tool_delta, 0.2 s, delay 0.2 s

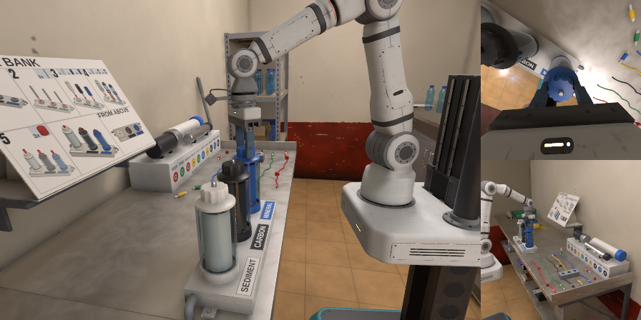R 6 204 723, 0 100 0, -40 0 92, 49. Base. Camera 413, -1 30 95, 100 3 0

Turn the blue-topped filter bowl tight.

R500501501501498500514 B500500500
